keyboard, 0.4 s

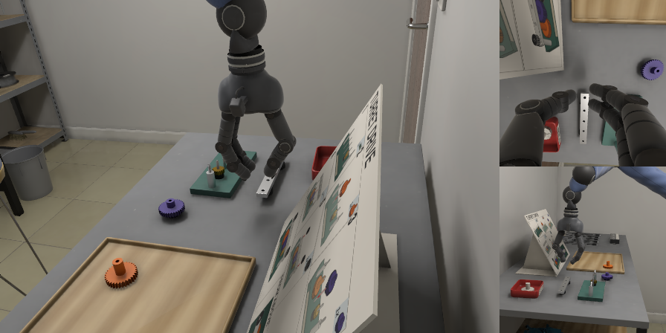R -15 364 665, 2 100 -1, -95 2 32, 21, tips 0 -23 177, 15 21 178, -15 21 178. Base. Camera 1282, -4 48 88, 100 8 0

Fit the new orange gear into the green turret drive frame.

> a91 r5 s70 x1
